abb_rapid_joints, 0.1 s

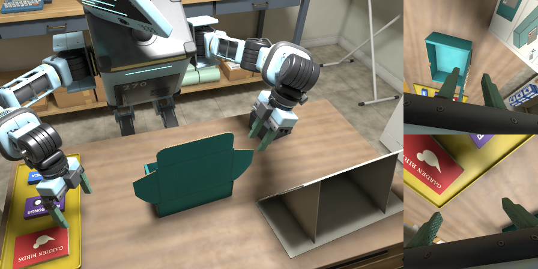R joints 129 51 -82 87 90 -88 -21, 619 -311 101, 21 11 -97, -84 53 -12, 110. L joints 139 15 -71 33 100 -107 -64, 675 180 231, -2 -36 -93, 100 0 -3, 41. Torso joints 281. Base. Camera 1186 -169 815, -68 26 -68, 34 94 1
T_ROB_R: MoveAbsJ [129.2,50.7,-81.5,87.1,90.2,-88.3,-21.5], vmax, fine, tool0;
T_ROB_R: g_MoveTo 109.5;
T_ROB_L: MoveAbsJ [139.3,15.2,-71.4,32.7,100.0,-107.4,-64.5], vmax, fine, tool0;
T_ROB_L: g_MoveTo 40.8;
Set_torso [280.8];
Set_base [0.0,0.0,0.0];

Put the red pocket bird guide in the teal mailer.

T_ROB_R: MoveAbsJ [130.1,47.6,-84.6,71.7,91.7,-93.0,-49.4], vmax, fine, tool0;
T_ROB_L: MoveAbsJ [139.1,15.4,-71.5,33.1,99.9,-107.1,-64.3], vmax, fine, tool0;
Set_torso [281.8];
